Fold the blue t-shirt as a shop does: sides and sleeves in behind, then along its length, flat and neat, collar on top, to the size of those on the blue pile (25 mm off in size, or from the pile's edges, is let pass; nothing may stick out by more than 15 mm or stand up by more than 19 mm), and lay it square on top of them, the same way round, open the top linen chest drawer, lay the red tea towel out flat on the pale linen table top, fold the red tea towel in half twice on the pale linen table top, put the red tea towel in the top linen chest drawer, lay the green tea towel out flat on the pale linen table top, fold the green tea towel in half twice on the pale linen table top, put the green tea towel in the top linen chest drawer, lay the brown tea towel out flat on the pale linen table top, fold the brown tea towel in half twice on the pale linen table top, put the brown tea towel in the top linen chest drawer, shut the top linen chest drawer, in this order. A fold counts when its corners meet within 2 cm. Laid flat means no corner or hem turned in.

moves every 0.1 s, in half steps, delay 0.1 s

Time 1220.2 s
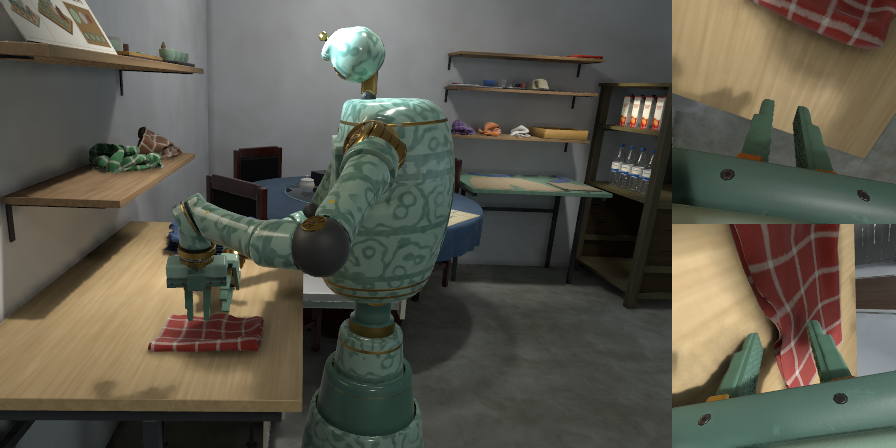C515 R434642554502557418501418443042e489601644 L436616484497599513598500520020e496559434

R499500477
R501500479
R501500479
R502500480500500500491
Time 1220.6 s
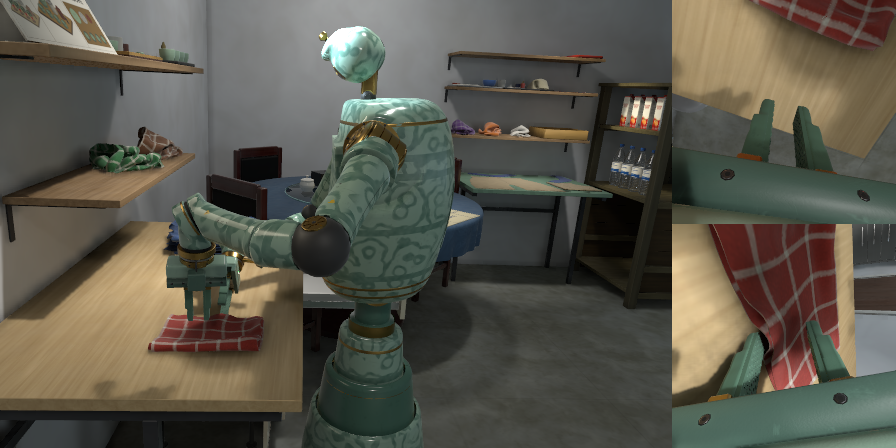C515 R434643549502557418501418443042e488601641 L436616484497599513598500520020e496559434

R500502489
R501504499500500500492
R502504504
R500504506500500500493
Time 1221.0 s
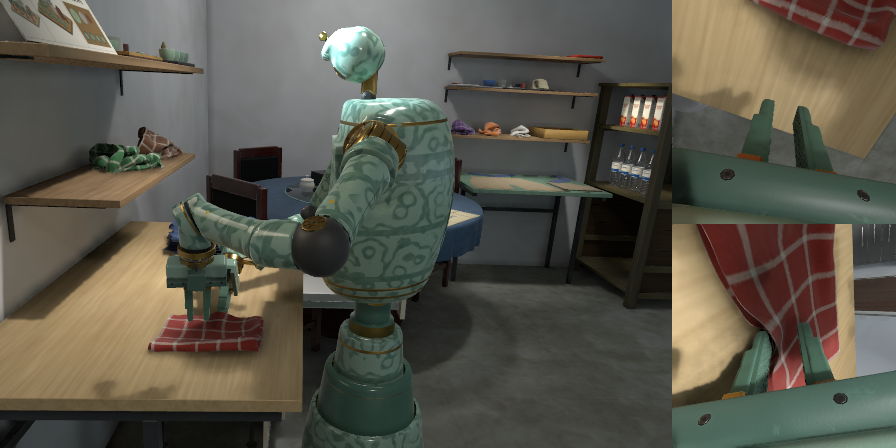C515 R434643548502558418501418443027e488601640 L436616484497599514598500520020e496559434

hold
R500502503503500500494
R502504504
R502504504500500500495
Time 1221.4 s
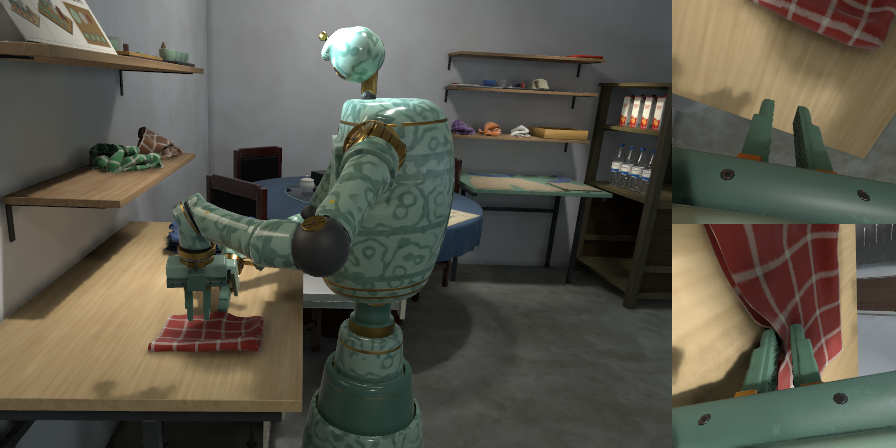C515 R434644549502559419501419441014e487601640 L436616484497599514598500520020e496559434

R500504506500500500500
R500504506500500500493
R500504506
hold
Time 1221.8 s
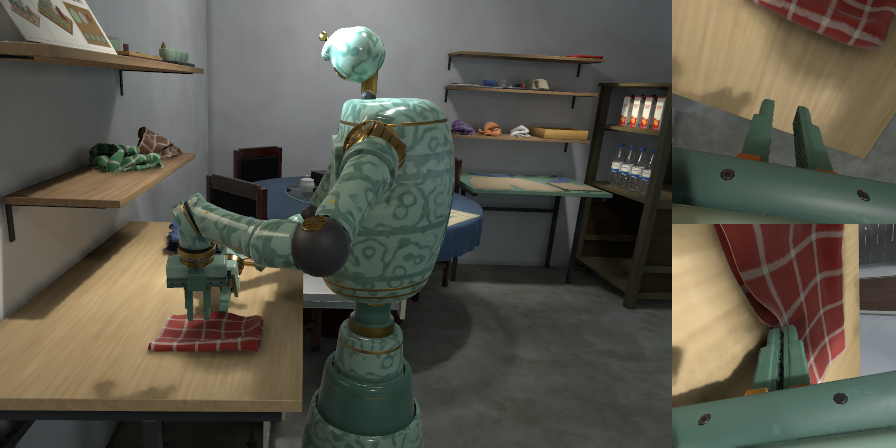C515 R434645550502558419501419442002e488601641 L436616484497599514598500520020e496559434

R501500501503500500500
R500498500
R500496500503500500500
R501496499
